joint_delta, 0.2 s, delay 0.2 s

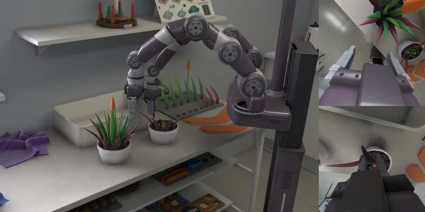R joints -14 46 24 71 -1 37 32, 523 -79 151, 2 -1 -100, -30 -96 0, 28. L joints 6 39 4 87 0 50 -6, 523 238 283, 0 0 -100, 0 -100 0, 94. Torso joints 794. Base. Camera 143 1649 922, 18 -90 -39, -98 -20 2

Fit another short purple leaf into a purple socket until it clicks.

R501539504477499480500472 L500500500501500500500500 B500500500
